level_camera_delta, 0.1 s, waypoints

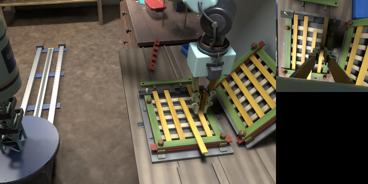R 213 653 730, -1 100 5, 99 0 14, 17. Camera 706, 0 63 78, 100 1 0

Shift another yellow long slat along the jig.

R500499524500500500483
